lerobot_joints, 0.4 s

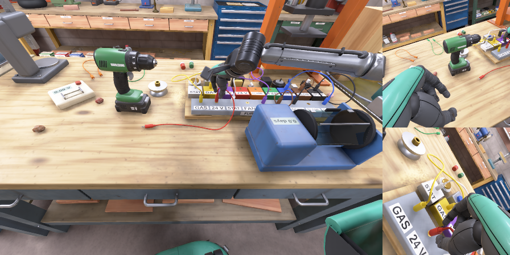R joints 111 62 -105 112 57 -61 47, 565 -241 90, 12 -18 -98, 98 18 8, 10, tips 15 29 125, 15 65 126, 7 44 74, -10 40 66, -21 40 60. L joints 15 99 15 107 129 -71 12, 426 297 280, -16 -45 -88, -95 31 1, 10, tips 15 -29 124, 15 -65 126, 7 -43 74, -10 -40 66, -22 -39 59. Torso joints 249. Base. Head -14 40. Camera 133 -21 402, 66 -19 -73, -25 -97 3
{"right_j1.pos": 110.7, "right_j2.pos": 61.9, "right_j3.pos": -104.9, "right_j4.pos": 111.7, "right_j5.pos": 57.1, "right_j6.pos": -61.2, "right_j7.pos": 46.6, "right_grip.pos": 10, "right_thumb_x.pos": 15.0, "right_thumb_y.pos": 29.4, "right_thumb_z.pos": 124.7, "right_index_x.pos": 14.9, "right_index_y.pos": 64.8, "right_index_z.pos": 125.5, "right_middle_x.pos": 6.6, "right_middle_y.pos": 43.9, "right_middle_z.pos": 74.0, "right_ring_x.pos": -9.6, "right_ring_y.pos": 39.8, "right_ring_z.pos": 66.5, "right_little_x.pos": -20.9, "right_little_y.pos": 39.6, "right_little_z.pos": 59.5, "left_j1.pos": 15.2, "left_j2.pos": 99.3, "left_j3.pos": 15.5, "left_j4.pos": 106.6, "left_j5.pos": 128.9, "left_j6.pos": -70.6, "left_j7.pos": 12.0, "left_grip.pos": 11, "left_thumb_x.pos": 15.4, "left_thumb_y.pos": -28.7, "left_thumb_z.pos": 124.1, "left_index_x.pos": 15.1, "left_index_y.pos": -64.8, "left_index_z.pos": 125.8, "left_middle_x.pos": 6.6, "left_middle_y.pos": -43.2, "left_middle_z.pos": 73.7, "left_ring_x.pos": -10.3, "left_ring_y.pos": -40.3, "left_ring_z.pos": 65.7, "left_little_x.pos": -21.7, "left_little_y.pos": -38.9, "left_little_z.pos": 59.4, "t1.pos": 249.3, "forward.pos": 0.0, "left.pos": 0.0, "turn_left.pos": 0.0, "pan.pos": -14.3, "tilt.pos": 40.2}

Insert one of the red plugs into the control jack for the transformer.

{"right_j1.pos": 110.7, "right_j2.pos": 61.6, "right_j3.pos": -104.8, "right_j4.pos": 111.6, "right_j5.pos": 57.1, "right_j6.pos": -61.4, "right_j7.pos": 46.7, "right_grip.pos": 4, "right_thumb_x.pos": 15.0, "right_thumb_y.pos": 34.4, "right_thumb_z.pos": 124.7, "right_index_x.pos": 15.4, "right_index_y.pos": 60.3, "right_index_z.pos": 125.6, "right_middle_x.pos": 6.6, "right_middle_y.pos": 43.9, "right_middle_z.pos": 74.0, "right_ring_x.pos": -9.6, "right_ring_y.pos": 39.8, "right_ring_z.pos": 66.5, "right_little_x.pos": -20.7, "right_little_y.pos": 39.6, "right_little_z.pos": 59.6, "left_j1.pos": 15.2, "left_j2.pos": 99.3, "left_j3.pos": 15.5, "left_j4.pos": 106.6, "left_j5.pos": 128.9, "left_j6.pos": -70.6, "left_j7.pos": 12.0, "left_grip.pos": 11, "left_thumb_x.pos": 15.3, "left_thumb_y.pos": -28.7, "left_thumb_z.pos": 124.1, "left_index_x.pos": 15.0, "left_index_y.pos": -64.1, "left_index_z.pos": 125.8, "left_middle_x.pos": 6.5, "left_middle_y.pos": -43.2, "left_middle_z.pos": 73.9, "left_ring_x.pos": -10.5, "left_ring_y.pos": -40.6, "left_ring_z.pos": 64.9, "left_little_x.pos": -20.7, "left_little_y.pos": -38.9, "left_little_z.pos": 58.7, "t1.pos": 249.3, "forward.pos": 0.0, "left.pos": 0.1, "turn_left.pos": 0.0, "pan.pos": -14.3, "tilt.pos": 40.2}
